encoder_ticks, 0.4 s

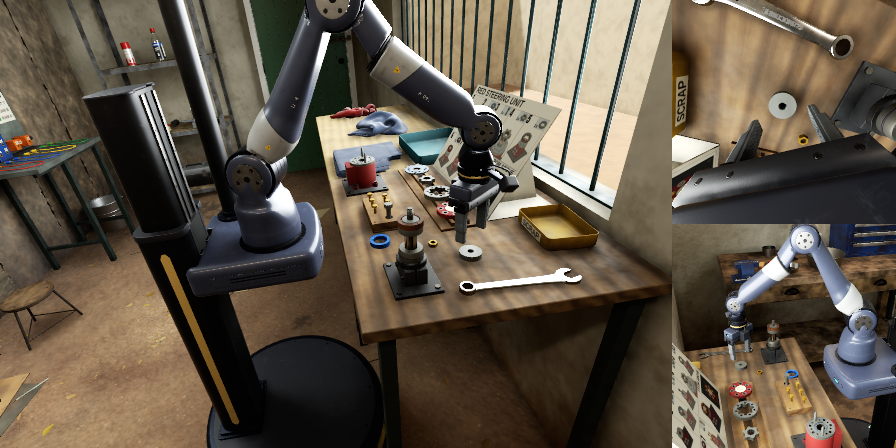R joints 16 42 88 0 51 -140, 503 -124 69, -1 0 -100, -82 -57 1, 68. Torso joints 501. Base. Camera 194 -766 491, 3 87 -48, 99 -10 -12
2226,2520,3046,2047,2629,456,68,501,0,0,2048

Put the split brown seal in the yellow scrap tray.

2246,2391,3047,2046,2756,400,68,501,0,0,2048
